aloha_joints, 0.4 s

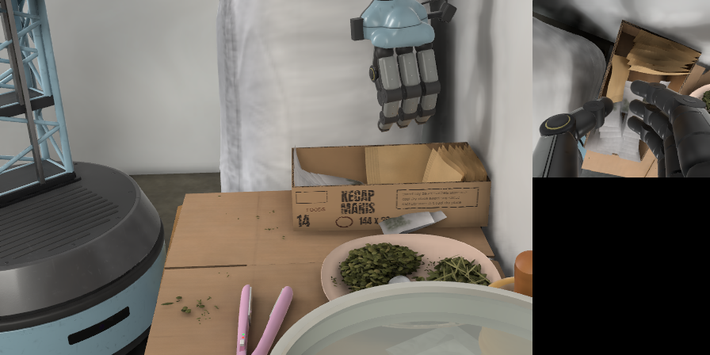R joints 0 63 38 84 132 -46 -96, 774 323 146, 5 4 -100, 88 -48 3, 22, tips 0 -23 176, 30 21 178, 0 22 178, -30 21 178. Torso joints 318. Camera 1434 -544 519, -68 61 -41, 68 73 -5
[-0.006, 1.092, 0.669, 1.470, 2.307, -0.808, -1.679, 0.14, 0.000, -0.023, 0.176, 0.030, 0.021, 0.178, 0.000, 0.022, 0.178, -0.030, 0.021, 0.178, 0.318]

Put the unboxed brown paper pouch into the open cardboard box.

[0.031, 1.039, 0.715, 1.457, 2.349, -0.884, -1.729, 0.32, 0.000, -0.038, 0.176, 0.030, 0.035, 0.178, 0.000, 0.035, 0.178, -0.030, 0.035, 0.178, 0.318]
